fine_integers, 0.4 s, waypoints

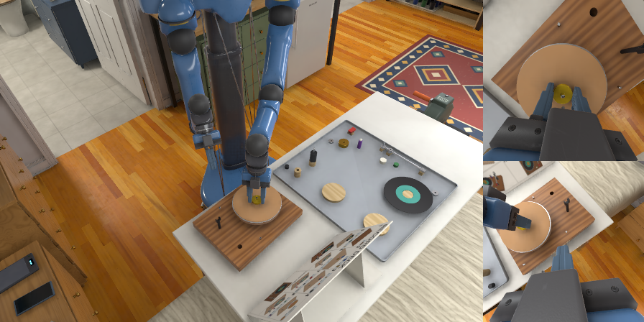R 527 -260 186, 61 -6 -79, -10 -99 0, 0. L 666 -149 103, 21 -12 -97, -51 -86 0, 36. Base. Camera 1370 -402 1109, -65 19 -73, 35 94 -6
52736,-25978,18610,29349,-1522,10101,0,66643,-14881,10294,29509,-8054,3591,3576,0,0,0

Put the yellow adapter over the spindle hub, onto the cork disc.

52728,-25961,18622,29347,-1521,10103,0,66659,-14770,9776,29520,-8058,3562,48,-6,-14,4
